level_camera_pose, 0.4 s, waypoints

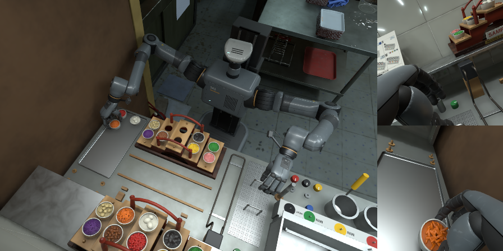R -369 1051 691, 12 99 -12, -81 2 -59, 34, tips 16 10 124, 26 78 125, 6 44 72, -13 40 64. L 318 889 313, -38 88 -30, 25 41 88, 36, tips 17 -20 124, 26 -73 125, 6 -73 125, -15 -73 121. Base. Camera 1869, 2 84 55, 100 -3 0
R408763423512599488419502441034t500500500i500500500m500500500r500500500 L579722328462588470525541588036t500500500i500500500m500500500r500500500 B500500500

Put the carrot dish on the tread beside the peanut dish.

R408756423511599488419502441019t501508499i499493499m500500495r500500495 L580722328462588470525541588036i500499500
